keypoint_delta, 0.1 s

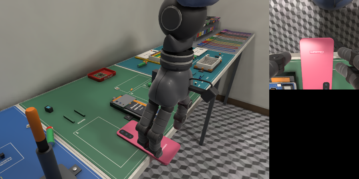R 78 298 315, 0 100 1, -69 1 -73, 83, tips 0 -54 176, 15 52 178, -15 52 178. Base. Camera 349, 0 49 87, 100 -1 0

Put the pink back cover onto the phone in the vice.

R507505489491500501510500497t500500500i500501500m500500500
